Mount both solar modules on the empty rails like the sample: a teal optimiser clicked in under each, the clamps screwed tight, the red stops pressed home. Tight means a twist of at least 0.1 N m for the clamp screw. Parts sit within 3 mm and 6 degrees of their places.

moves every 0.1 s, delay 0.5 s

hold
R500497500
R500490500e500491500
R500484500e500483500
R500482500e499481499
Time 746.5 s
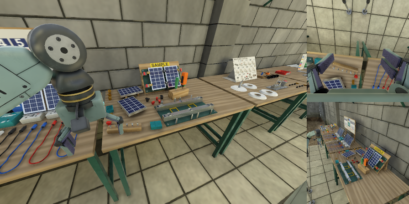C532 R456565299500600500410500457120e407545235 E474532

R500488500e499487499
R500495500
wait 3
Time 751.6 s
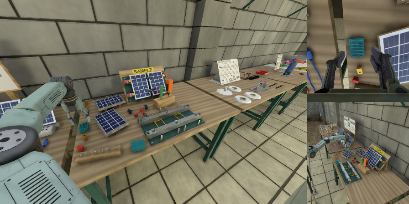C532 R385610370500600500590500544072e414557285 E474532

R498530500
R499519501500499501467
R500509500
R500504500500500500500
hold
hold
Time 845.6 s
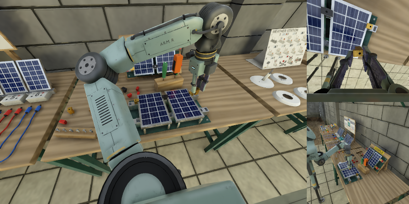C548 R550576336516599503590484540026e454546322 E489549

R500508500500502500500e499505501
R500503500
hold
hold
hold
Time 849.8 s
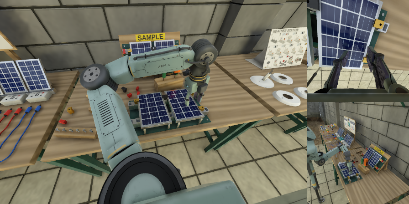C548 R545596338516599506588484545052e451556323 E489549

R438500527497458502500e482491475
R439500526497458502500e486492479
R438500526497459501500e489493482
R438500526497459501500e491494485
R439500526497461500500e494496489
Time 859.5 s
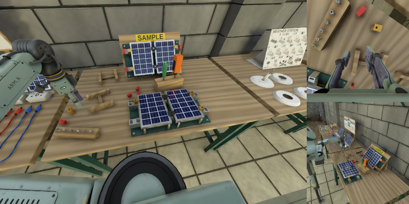C548 R400596336501600500442501581043e406555248 E489549

R500501501500500501500
hold
hold
R501513502500502500500
R501525503500503500500
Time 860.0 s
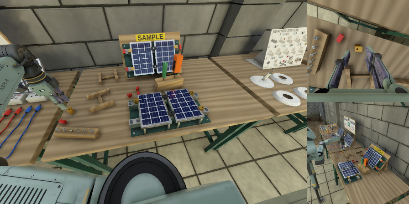C548 R380600337501600500456500590043e405559253 E489549

R500525502
R500516501501501500473
R500507500
R500503500500500500500
hold
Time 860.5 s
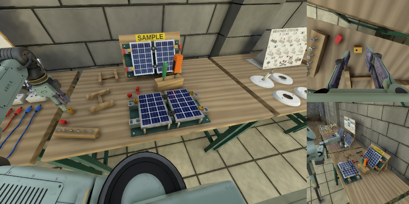C548 R380604338500600500458500591043e405560253 E489549

R500501500
hold
hold
hold
hold
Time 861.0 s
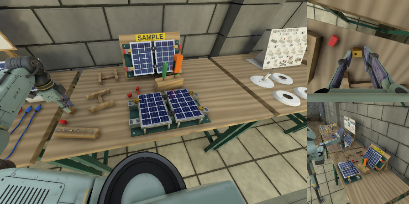C548 R380610338500600500459500591028e404565252 E489549

R502485500500504500500e502488500
R506469499500509500500
R520457496500517500500e505474495
R537458492500523500500e507467487
R552470489500528500500e506474481
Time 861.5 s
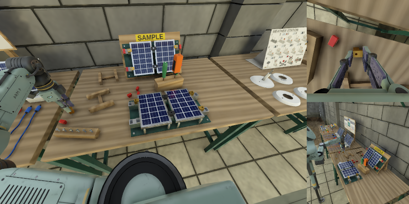C548 R380610338500600500459500591026e404565252 E489549

R563483487500532499500e503489481
R565495487499533499500e500501487
R566499487499534499500e499505491
R567500486499535499500e502494492
R568500486499536499500e504488495
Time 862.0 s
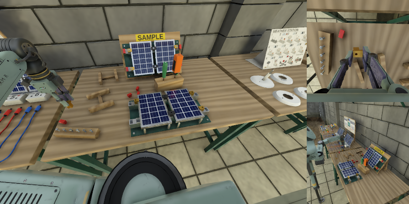C548 R391593336499600501486499599026e406554250 E489549

R566500486499535499500e502493502
R566501486500534498500e499502509
R567500487500534498500e498504517
R568501486500533499500e500502526
R566502486499530499500e501499530
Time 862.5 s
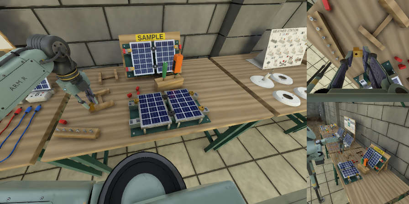C548 R426591328499600500547500589026e407550242 E489549

R563503487499527499500e503496534
R548506490500520499500e504498530
R532508493500513499500e502501521
R518506497500507498500
R508503499500503499500
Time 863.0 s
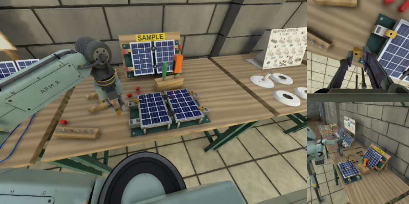C548 R461591320499600500589500545026e407549248 E489549

hold
R501500500
hold
hold
hold
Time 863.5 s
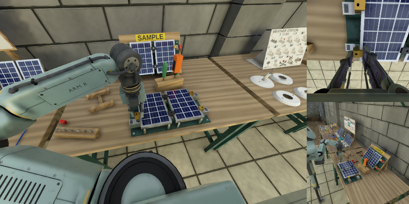C548 R479594316500600500598500519026e409547261 E489549

R500505500501500499500
R500510500502501498500
R500512500
R500511500
R500510500
R500509500e499501498
R500508500
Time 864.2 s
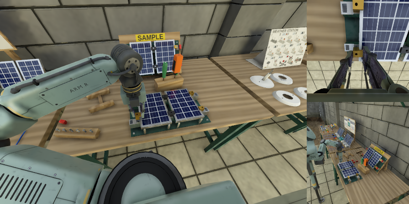C548 R480595316501600501598499519026e409548261 E489549

R500506500
R500504500
hold
hold
R500501500500500500511
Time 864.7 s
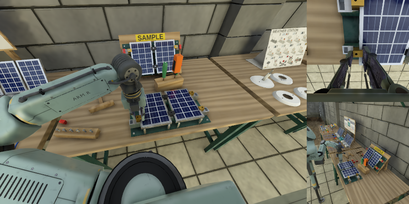C548 R480601316502600502598498518026e408552261 E489549

hold
R500500500
hold
hold
hold
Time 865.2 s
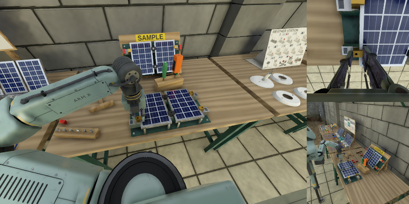C548 R480602316502600502598497518026e407553261 E489549

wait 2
R495491499500497501500
R488482497500491501485
R471484492500480500500e499494464
R454492488499470500500e498498447
R446497487499464500500e501500443
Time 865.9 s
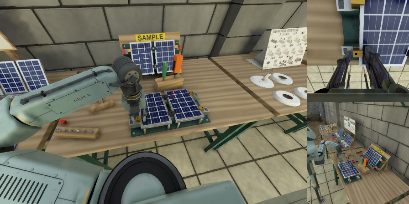C548 R480602316502600502598497518037e407553261 E489549

R447499487499461500500e505499447
R447500486499459500500e509497452
R447500486499460501500e510496456
R444502486499460501500e512496461
R446503486499462500500e512496468
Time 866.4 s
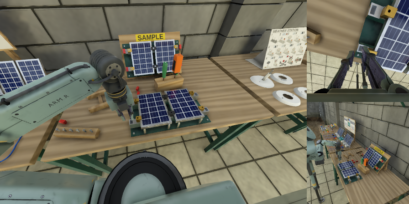C548 R465596313501600502586498550022e407551247 E489549

R457506489499471500500e509497478
R471508493499481501500
R485506497500490501500
R494502499500496501500
R499501500
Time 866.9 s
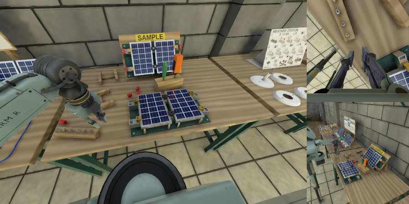C548 R436596306501600501530499595022e411550221 E489549

hold
hold
R500500500
hold
hold
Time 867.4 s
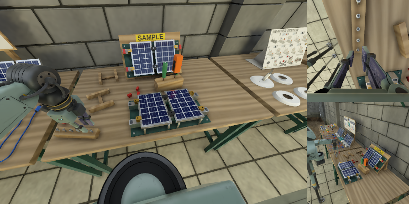C548 R425599303500600500504500600022e413550214 E489549

R500511500
R501521500
R501520500
R500513500500500500485
R500507500e500501499
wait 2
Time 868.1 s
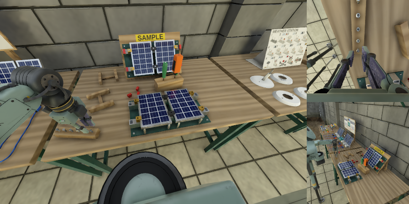C548 R425602303500600500505500600022e413551214 E489549

R500500500
hold
hold
hold
hold
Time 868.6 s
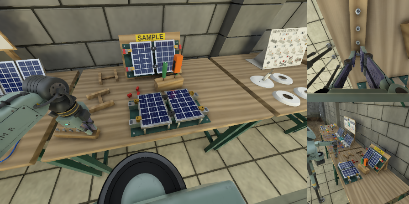C548 R425607303500600500505500600009e412554214 E489549

R500485500
R500469500e504486501
R504463501e505481503
R510464502e504481506
R529468507e503478512
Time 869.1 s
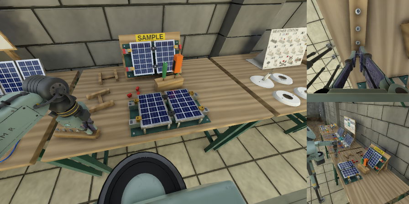C548 R425607303500600500505500600008e412554214 E489549

R548475511e503475520
R562485514e495486532
R566494514e490495542
R567500515e489499552
R567501515e492499560
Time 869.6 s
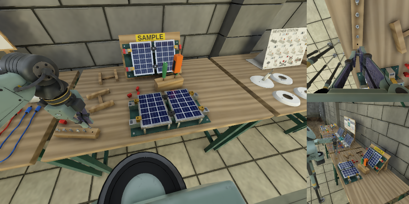C548 R428591304500600500505500600008e414547215 E489549

R566501514e496500567
R567500514e501501574
R567501515e509502579
R568501515e518503583
R567501515e527500578
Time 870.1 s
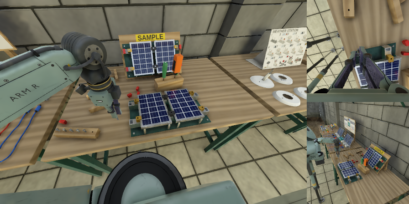C548 R461586311499600500505500600008e412539234 E489549

R567500515e537501576
R567500515e544505573
R567501515e550507567
R568501515e556505559
R568501515e559501549
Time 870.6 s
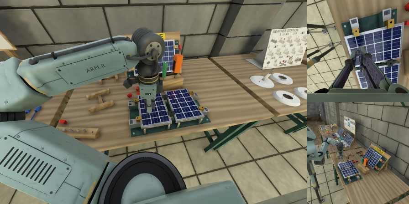C548 R497586318499600500505500600008e416539274 E489549

R566502515e561507544
R564504514
R551507512
R533508508
R518507505
